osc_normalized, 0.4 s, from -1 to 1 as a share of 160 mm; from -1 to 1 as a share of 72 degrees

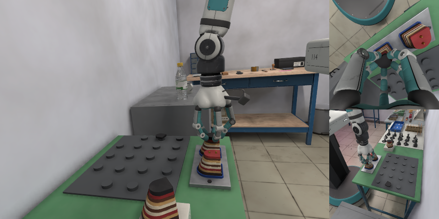R 412 -61 70, 0 0 -100, 100 1 0, 32, tips 0 -24 146, 23 -7 147, 14 19 147, -15 19 146, -23 -7 146. Base. Camera 417 496 303, 23 -94 -26, -97 -21 -9

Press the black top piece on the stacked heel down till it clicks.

[0.000, 0.002, 0.020, 0.000, 0.000, 0.000, 0.79, 0.000, 0.017, -0.005, -0.016, 0.007, -0.009, -0.010, -0.016, -0.009, 0.010, -0.013, -0.009, 0.017, 0.003, -0.009, 0.000, 0.000, 0.000]
